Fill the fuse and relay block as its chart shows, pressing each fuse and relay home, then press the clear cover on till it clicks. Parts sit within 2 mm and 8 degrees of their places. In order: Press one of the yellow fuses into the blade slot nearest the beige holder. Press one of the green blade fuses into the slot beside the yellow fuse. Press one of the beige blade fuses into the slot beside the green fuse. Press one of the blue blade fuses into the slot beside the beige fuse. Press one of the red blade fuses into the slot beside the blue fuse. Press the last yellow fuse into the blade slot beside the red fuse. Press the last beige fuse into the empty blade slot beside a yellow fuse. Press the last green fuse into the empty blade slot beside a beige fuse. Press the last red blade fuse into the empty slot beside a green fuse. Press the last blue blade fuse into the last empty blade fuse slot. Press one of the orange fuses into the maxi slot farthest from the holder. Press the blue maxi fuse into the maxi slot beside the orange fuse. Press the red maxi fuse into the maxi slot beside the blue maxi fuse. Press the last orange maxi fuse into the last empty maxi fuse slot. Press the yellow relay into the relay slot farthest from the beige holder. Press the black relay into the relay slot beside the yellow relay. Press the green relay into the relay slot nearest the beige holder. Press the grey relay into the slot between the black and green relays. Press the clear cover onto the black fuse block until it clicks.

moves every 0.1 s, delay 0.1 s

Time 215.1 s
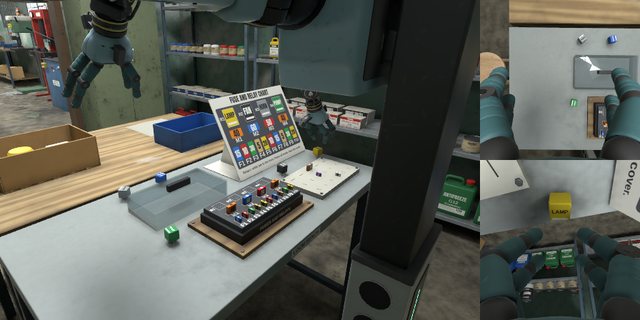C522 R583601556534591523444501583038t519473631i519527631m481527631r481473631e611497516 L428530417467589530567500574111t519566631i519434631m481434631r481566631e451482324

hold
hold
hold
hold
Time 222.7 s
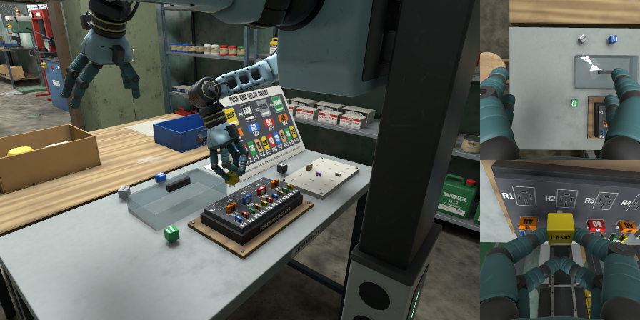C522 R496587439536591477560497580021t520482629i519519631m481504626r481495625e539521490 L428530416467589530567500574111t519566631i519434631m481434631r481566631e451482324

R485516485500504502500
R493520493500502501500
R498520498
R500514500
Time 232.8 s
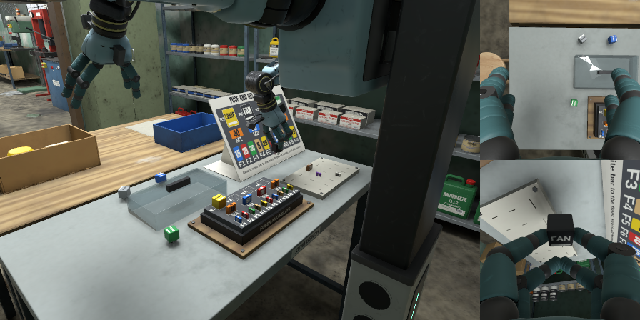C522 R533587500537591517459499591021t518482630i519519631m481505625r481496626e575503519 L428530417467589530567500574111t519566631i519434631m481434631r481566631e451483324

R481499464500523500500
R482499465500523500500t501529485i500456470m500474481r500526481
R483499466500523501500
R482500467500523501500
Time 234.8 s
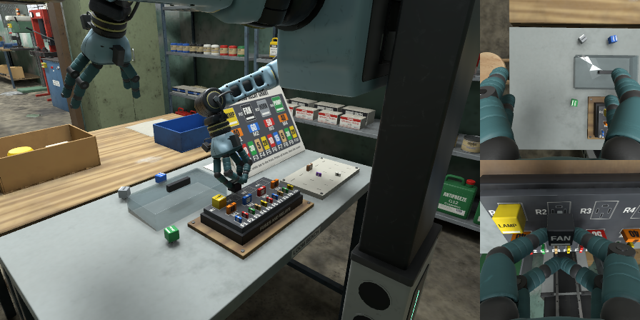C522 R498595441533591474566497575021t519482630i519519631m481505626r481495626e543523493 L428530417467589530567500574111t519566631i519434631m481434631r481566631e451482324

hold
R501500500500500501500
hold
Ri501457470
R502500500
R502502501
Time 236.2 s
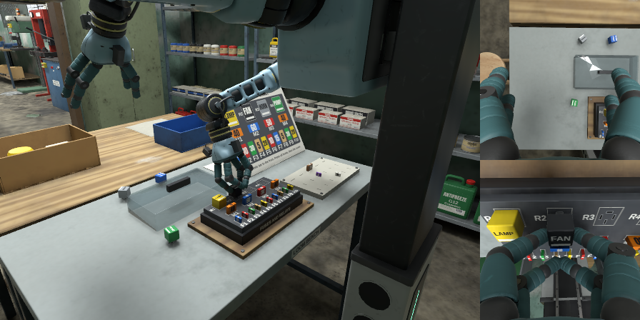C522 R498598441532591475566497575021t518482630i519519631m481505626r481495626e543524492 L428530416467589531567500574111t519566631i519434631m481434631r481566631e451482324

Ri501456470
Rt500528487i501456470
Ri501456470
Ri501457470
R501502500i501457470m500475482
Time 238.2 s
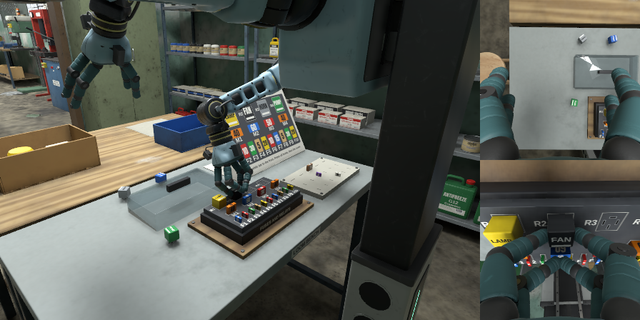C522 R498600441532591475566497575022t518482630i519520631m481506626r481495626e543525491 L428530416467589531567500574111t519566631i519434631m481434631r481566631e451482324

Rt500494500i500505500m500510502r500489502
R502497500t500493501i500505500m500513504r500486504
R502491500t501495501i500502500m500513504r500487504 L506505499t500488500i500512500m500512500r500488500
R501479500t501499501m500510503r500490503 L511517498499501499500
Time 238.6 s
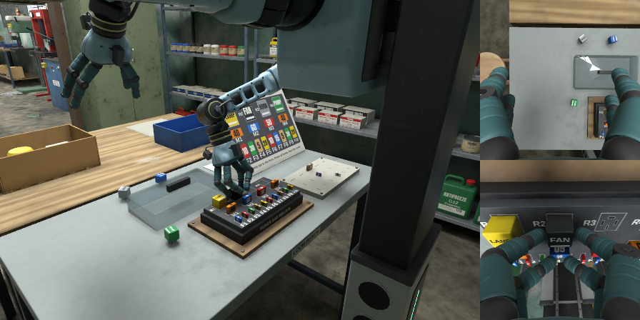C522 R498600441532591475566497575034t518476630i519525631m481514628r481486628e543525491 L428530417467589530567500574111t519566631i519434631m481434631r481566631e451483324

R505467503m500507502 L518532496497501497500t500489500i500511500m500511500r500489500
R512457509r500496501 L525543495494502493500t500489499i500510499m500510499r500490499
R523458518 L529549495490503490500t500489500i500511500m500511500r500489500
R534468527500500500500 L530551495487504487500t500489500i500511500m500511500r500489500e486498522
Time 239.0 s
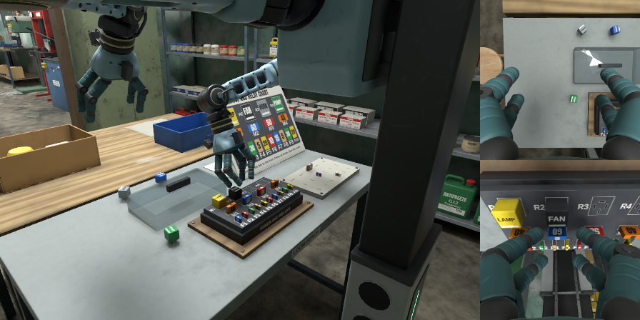C522 R500590442532591475566498575035t519474631i519526631m481524631r481476631e545521496 L433540415470591528568500573088t519552631i519447631m481447631r481553631e451484324

R543480534500500500500t500488500i500511500m500513500r500487500 L528549495485504485500t500488500i500512500m500512500r500488500e482497530
R547487538500500501500i500512500m500513500r500487500 L526545495484504484500t500488500i500511500m500511500r500489500e481496533
R549490539 L524542495483504484500t500488500i500511500m500511500r500489500
R549491538501500500500r500494500 L523539496483505484500t500493500i500512500m500512500r500488500
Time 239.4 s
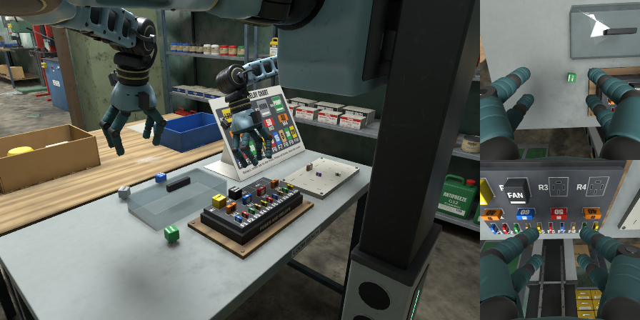C522 R513581453530592475567499574050t519466631i519533631m481532631r481468631e559516509 L443558413488598512571500570060t519537631i519460631m481460631r481540631e445483333

R549491538501500500500 L522539497483505484500t500495500i500506500m500506500r500494500
R549491538501500501500 L522540497484505485500t500496500i500505500m500505500r500495500
R550491539m500501500 L523545497484504485500t500496499i500505499m500505499r500495499
R550491539500500501500 L523550497484504486500t500489497i500517496m500517496r500483496
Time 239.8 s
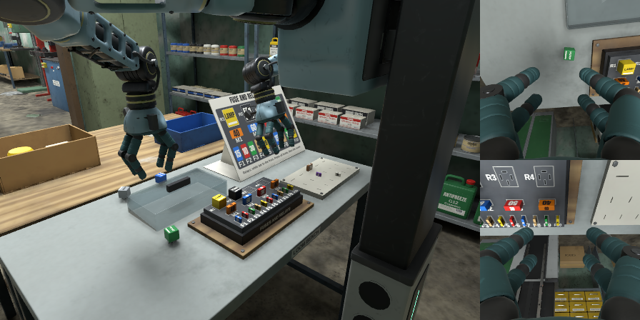C522 R529577466528593476567499574059t519463631i519538631m481537631r481462631e579510517 L451573412507599491576500565043t519529631i519469631m481469631r481531631e439485348

R549491538 L520555498485503488500t500496499i500506499m500506499r500494499e496527551
R548492538501500501500 L515557498488503490500t500502501i500498501m500498501r500501501e501531548
R547492537 L510552499492502493500
R546492536 L505543498i500495501m500495501r500505501
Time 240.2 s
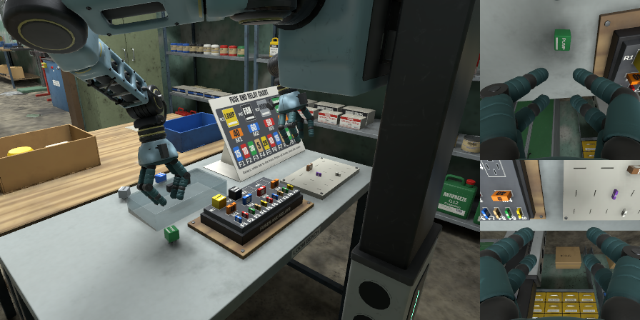C522 R546574480526594476567501574059t519463631i519538631m481538631r481462631e601501518 L458592411522593472578500562029t519523630i519478630m481478630r481522630e437494366

R540492531 L503529498
R532493524500500500500 L501515498
R521495516
R511498508
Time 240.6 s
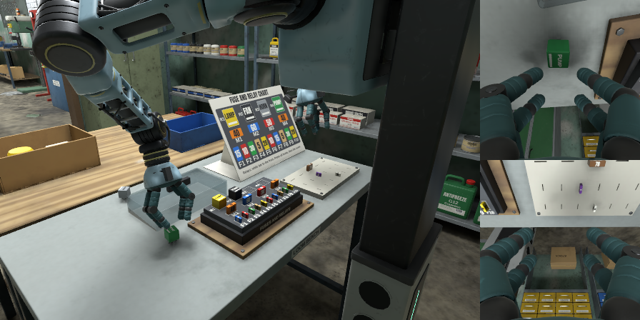C522 R560572491525594476567501574059t519463631i519538631m481538631r481462631e618493513 L460603410526591468579500561037t519527631i519473631m481473631r481527631e439501372

L499500499500500500500
hold
hold
L501499499
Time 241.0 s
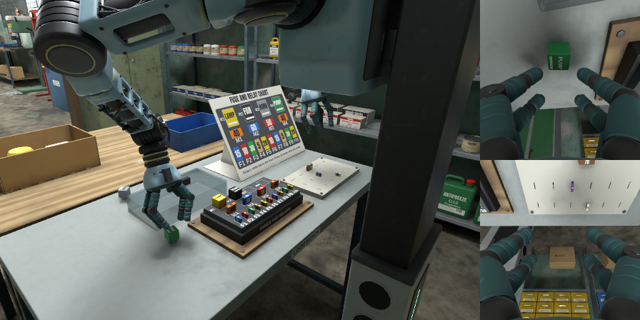C522 R563571494525594476567501574059t519463631i519538631m481538631r481462631e621491512 L459604410525591468579500561037t519527631i519473631m481473631r481527631e439501372

hold
hold
hold
hold
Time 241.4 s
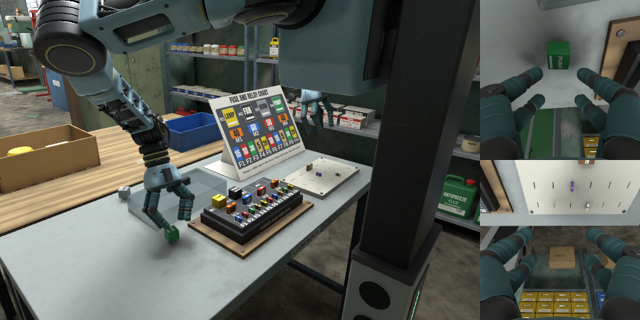C522 R563571494525594476567501574059t519463631i519538631m481538631r481462631e621491512 L459604410525591468579500561037t519527631i519473631m481473631r481527631e439501372

hold
L500500499
hold
L500500499
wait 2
L501507498500501500500
L501515496
L501518496
L500515497
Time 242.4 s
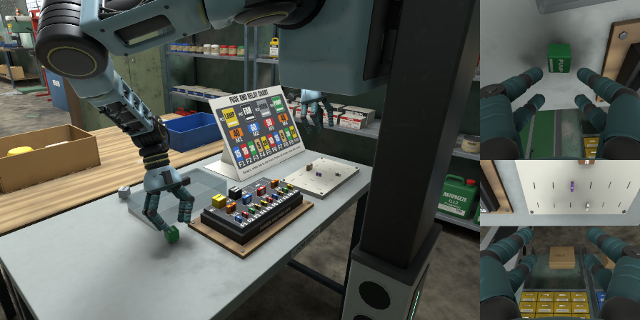C522 R563571494525594476567501574059t519463631i519538631m481538631r481462631e621491512 L459606410525591468579500561037t519527631i519473631m481473631r481527631e440503373

L501510498
L501506499
L501503499
hold
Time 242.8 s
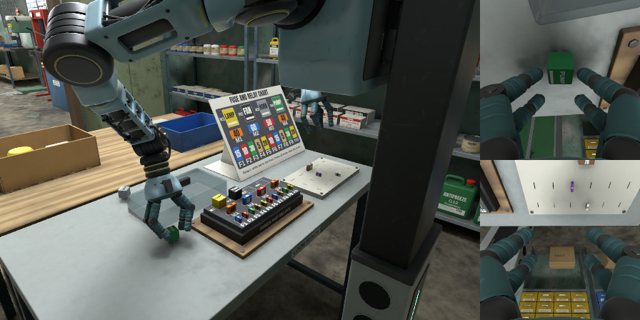C522 R563571494525594476567501574059t519463631i519538631m481538631r481462631e621491512 L459611409525591468579500561037t519527631i519473631m481473631r481527631e440505374

L500500499
Lt500494500i500506500m500506500r500494500
Lt500495499i500506499m500506499r500494499
Lt500483494i500525491m500525491r500475491
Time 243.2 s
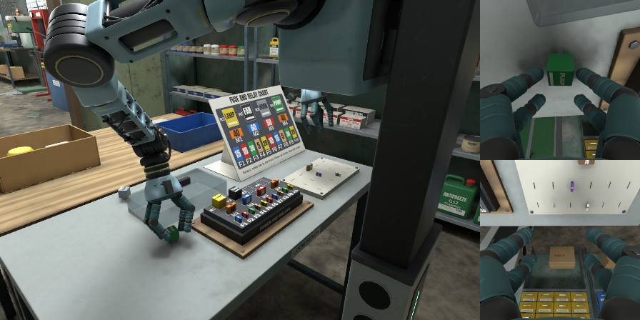C522 R563571494525594476567501574059t519463631i519538631m481538631r481462631e621491512 L459611409525591468580500561032t519524631i519475631m481475631r481525631e441506374

Lt500495500i500505500m500505500r500495500
Lt500502501i500497501m500502501r500498501
Lt500496499i500508498m500501501r500499501
Lt500480491i500532484m500526486r500474486
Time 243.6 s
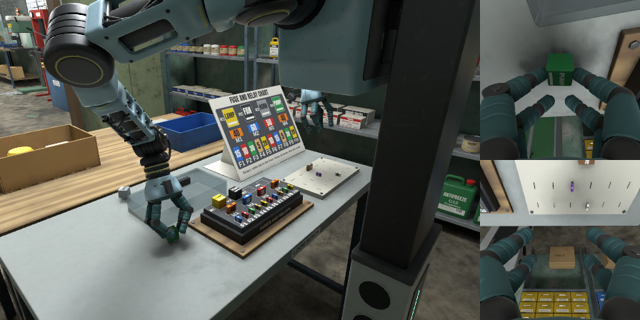C522 R563571494525594476567501574059t519463631i519538631m481538631r481462631e621491512 L459611409525591468579500561026t519521631i519479631m481485630r481515630e441506374

Lt500467481i500547466m500542467r500458467
L501498499t500465478i500549459m500539464r500461464
L501489499t500465479i500549459m500536468r500464468
L500478499m500535469r500465469
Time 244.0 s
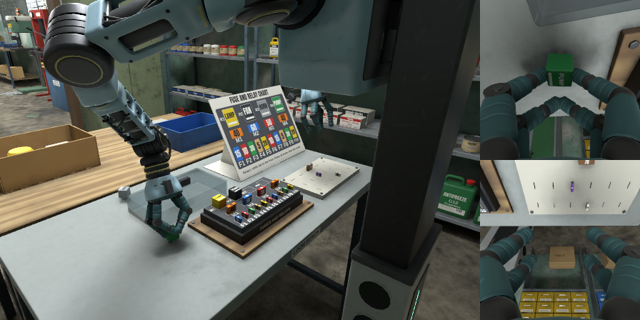C522 R563571494525594476567501574059t519463631i519538631m481538631r481462631e621491512 L459611409525591468579500561020t519518629i519481630m481495625r481505625e440506374

L501463500500497500500
L503453502500492500500t500466480
L511450508500486500500t500467480i500549460
L519455516499481500500e496480494
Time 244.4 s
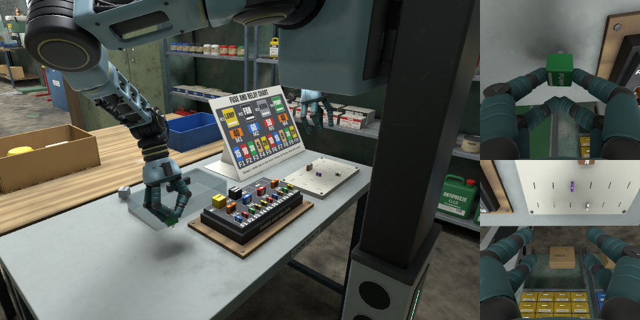C522 R563571494525594476567501574059t519463631i519538631m481538631r481462631e621491512 L460598410526592470576500565020t519518629i519481630m481495626r481504626e438499369

L527469523499479500500t500467481i500549461m500534470r500466470e498488505
L531483528499477500500
L532493529499477499500
L530497528499477499500
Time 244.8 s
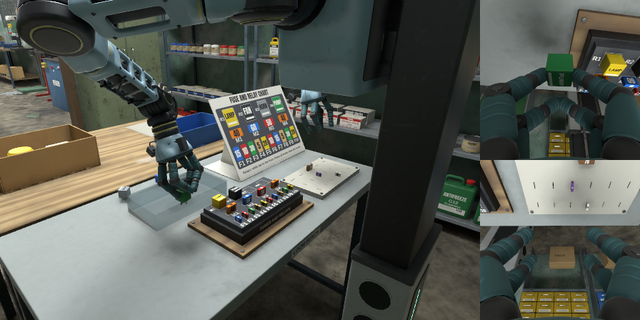C522 R563571494525594476567501574059t519463631i519538631m481538631r481462631e621491512 L468588417532592476560501580020t519518629i519481630m481495626r481504626e437494369

L528499525500478499500
L526500523500478500500
L525500522500478500500
L523500521500477500500
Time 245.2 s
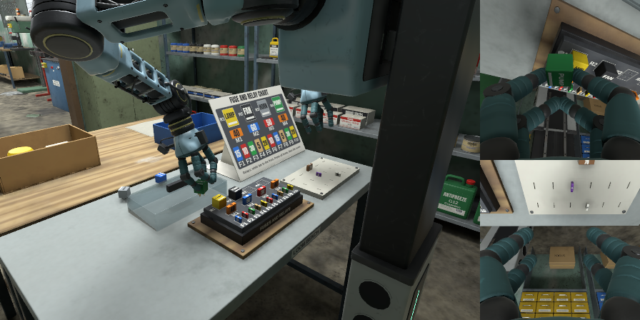C522 R563571494525594476567501574059t519463631i519538631m481538631r481462631e621491512 L479587428538591485532502595020t519518629i519481630m481495626r481504626e438496374

L523499521501477500500
L522499521501477500500e502501511
L522499521500478500500
L522499521500478500500
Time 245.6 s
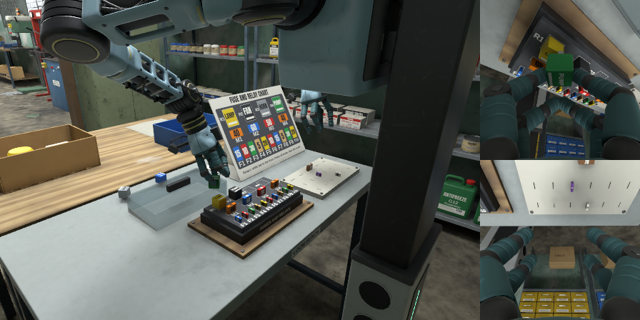C522 R563571494525594476567501574059t519463631i519538631m481538631r481462631e621491512 L487587436540591496505502600020t519518629i519481630m481495626r481504626e439498377

L522499521500477500500
L522499522501477500500
L523499522501477499500t500468482i500548461m500534471r500467471
L524499523500478499500
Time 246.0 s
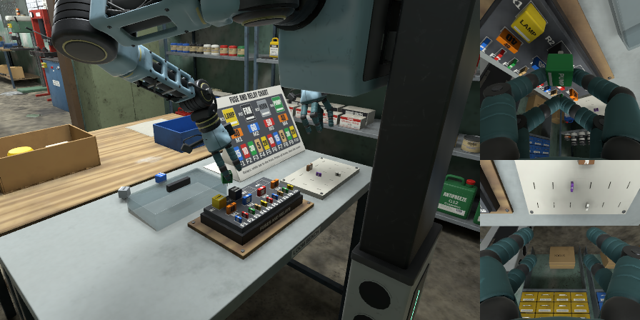C522 R564571494525594476567501574059t519463631i519538631m481538631r481462631e621492512 L495587445540592507477502597020t519518629i519481630m481495626r481504626e440498383

L526500524500478500500
L527500526500478500500
L530499529500477500500
L532499531500477499500
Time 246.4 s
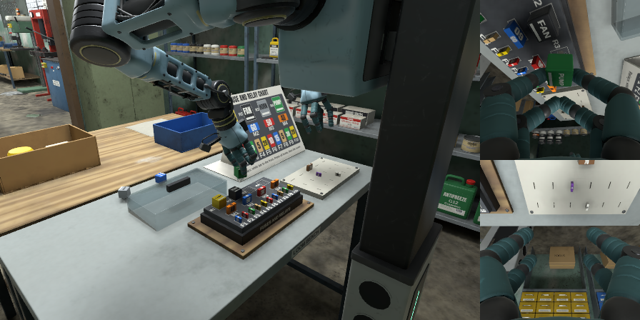C522 R564571494525594476567501574059t519463631i519538631m481538631r481462631e621492512 L504587454536592517452503587020t519518629i519481630m481495626r481505626e443500390

L533501532501479500500e520511532
L532505529501482500500
L524510523501486500500
L516515514500490500500
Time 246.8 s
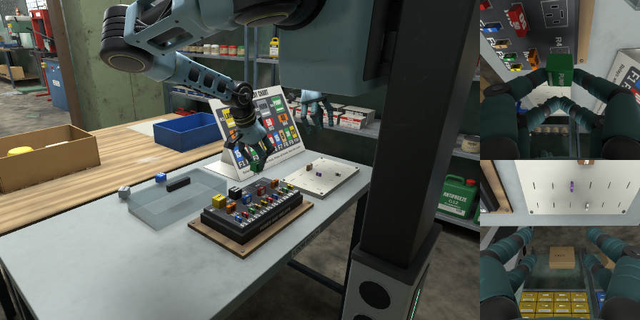C522 R564571494525594476567501574059t519463631i519538631m481538631r481462631e621491512 L516588466532591525432504573020t519518629i519481630m481495626r481505626e450504401

R500499498 L507519506
L503520502
L501514499
L500507499501500500500
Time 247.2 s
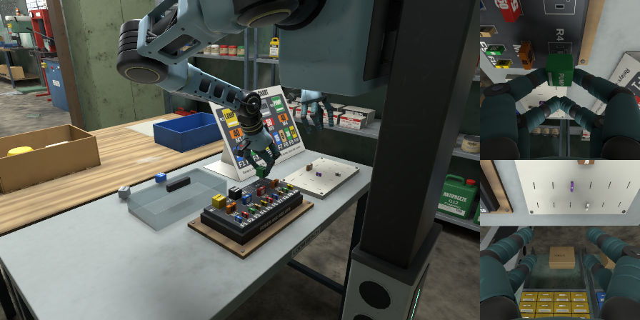C522 R564571494525594476567501574059t519463631i519538631m481538631r481462631e621491512 L519594469530592527427504568020t519518629i519481630m481495626r481504626e454510405

hold
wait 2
L500500498
L501501497
L502503498
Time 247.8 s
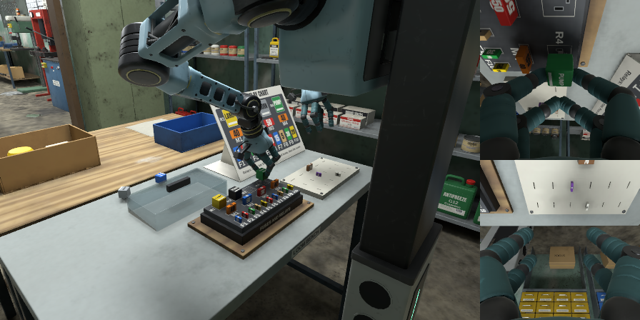C522 R564571494525594476567501574059t519463631i519538631m481538631r481462631e621491512 L519596469530591527427503568020t519518629i519481630m481495626r481505626e455511405

L502503499
L501503500
L501502499
L500502499
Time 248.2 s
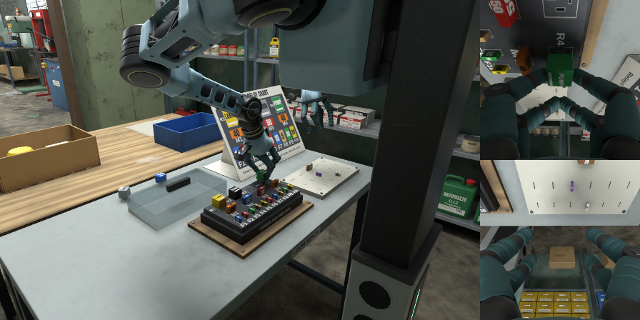C522 R564571494525594476567501574059t519463631i519538631m481538631r481462631e621491512 L519597469530591527427503568020t519518629i519481630m481495626r481505626e456512405

L500502498
hold
hold
L500501499
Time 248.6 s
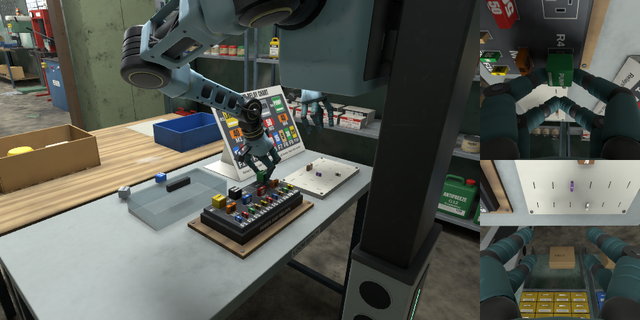C522 R564571494525594476567501574059t519463631i519538631m481538631r481462631e621491512 L519598469530591527427503568020t519518629i519481630m481495626r481505626e456512405

hold
hold
L500503499
L500506499
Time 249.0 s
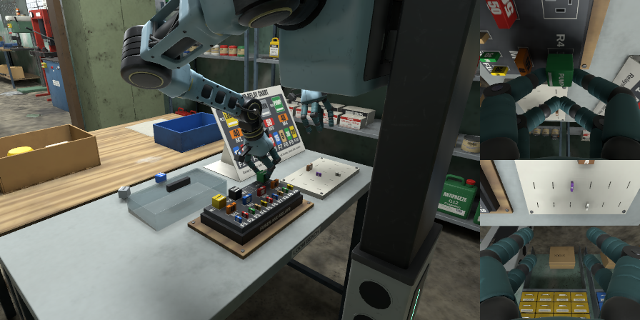C522 R564571494525594476567501574059t519463631i519538631m481538631r481462631e621491512 L519598469530591527427503568020t519518629i519481630m481495626r481505626e456512405

L500508498
L500509498
L500510498
L500511499
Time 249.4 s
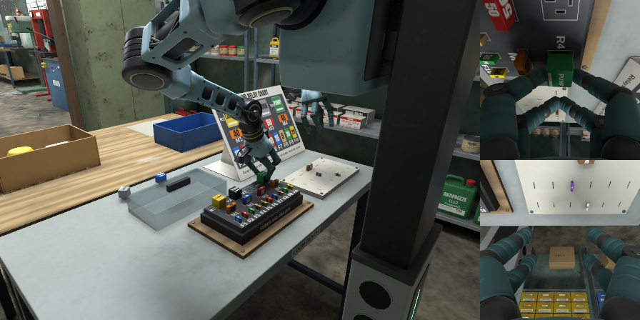C522 R564571494525594476567501574059t519463631i519538631m481538631r481462631e621491512 L519599469530591527427503569020t518518629i519481630m481495626r481505626e456513405

Lt500467481i500548463r500466471
hold
hold
L500503498t500482492i500529485m500520487r500480487
L500500498t501500500i500500499m500500499r500500499e499497501
